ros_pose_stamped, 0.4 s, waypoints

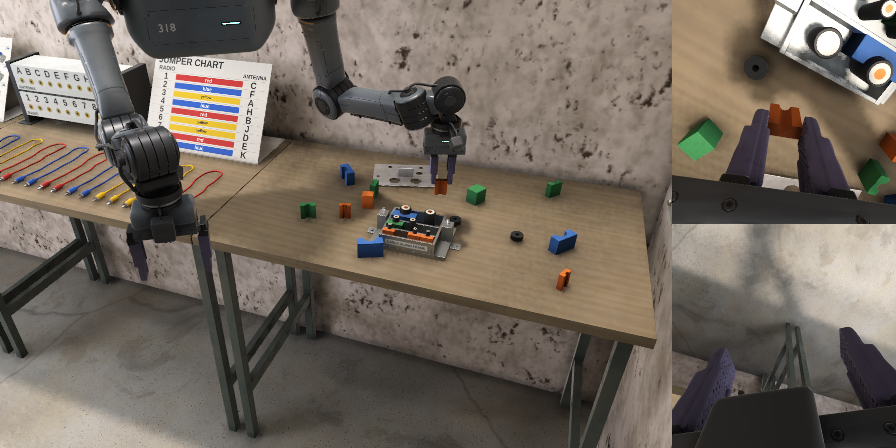R 564 -81 212, 0 0 -100, 0 -100 0, 94. L 214 518 119, 0 1 -100, -27 -96 -1, 28. Base. Camera 1351 55 775, -83 14 -55, 19 98 -3
right_pose: {position: {x: 0.5645, y: -0.0809, z: 0.2117}, orientation: {x: 1.000, y: 0.000, z: 0.000, w: 0.001}}
right_gripper: {position: 0.0940}
left_pose: {position: {x: 0.2141, y: 0.5183, z: 0.1193}, orientation: {x: -0.991, y: 0.135, z: 0.001, w: 0.004}}
left_gripper: {position: 0.0280}
base: {forward: 0.0000, left: 0.0000, turn_left: 0.000}

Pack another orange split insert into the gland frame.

right_pose: {position: {x: 0.5645, y: -0.0806, z: 0.2118}, orientation: {x: 1.000, y: 0.000, z: 0.000, w: 0.000}}
left_pose: {position: {x: 0.2941, y: 0.3731, z: 0.1151}, orientation: {x: -0.961, y: 0.275, z: 0.001, w: 0.000}}
left_gripper: {position: 0.0000}
base: {forward: -0.0001, left: 0.0000, turn_left: 0.000}
